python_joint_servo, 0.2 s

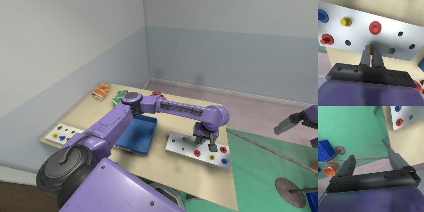R joints 152 47 34 97 -22 -101 59, 498 -312 1039, 0 0 -100, 0 100 0, 94. L joints 79 15 98 100 -59 -119 136, 420 -36 868, 0 -1 -100, -21 98 -1, 11. Torso joints 675. Base. Head 28 48. Camera 120 37 1389, 59 31 -74, 47 -88 0
right.servo_j([2.655, 0.814, 0.585, 1.687, -0.378, -1.765, 1.028])
right.gripper.move(0.094)
left.servo_j([1.383, 0.260, 1.712, 1.740, -1.029, -2.079, 2.371])
left.gripper.move(0.011)
torso.move(0.675)
base.move(0.000, 0.000, 0.000)
head.move(0.489, 0.839)

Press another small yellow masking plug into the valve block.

left.servo_j([1.375, 0.259, 1.709, 1.738, -1.041, -2.071, 2.364])
left.gripper.move(0.000)
